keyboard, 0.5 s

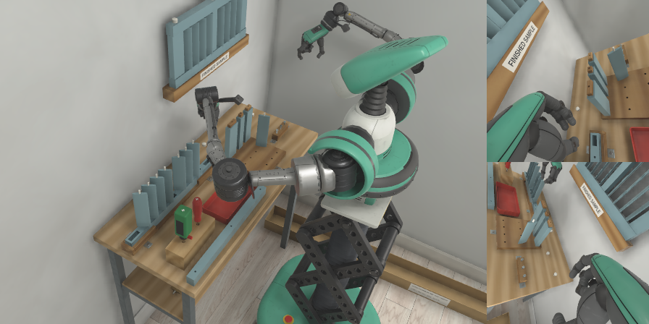R 331 974 1717, 0 100 1, -96 0 -27, 41, tips 16 9 116, 15 85 118, 6 43 74, -9 40 66, -21 39 59. L -49 1038 1318, 1 100 -2, 0 -2 -100, 17, tips 15 -31 124, 24 -62 125, 6 -63 125, -10 -40 67, -22 -39 60. Base. Camera 1291, 4 68 74, 100 -6 0

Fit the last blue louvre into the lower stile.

R> x1 L> d91 f6 w78 i1 e5 x1
